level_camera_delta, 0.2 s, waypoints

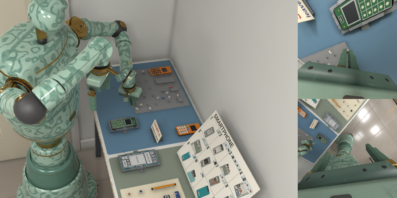R -105 955 998, -1 100 0, -31 0 -95, 110. L 18 1399 1419, 16 98 11, -91 11 39, 7. Base. Camera 1465, 5 69 72, 100 -7 0

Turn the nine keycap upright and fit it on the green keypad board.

R500500500 L474500445493464497500 B500500500
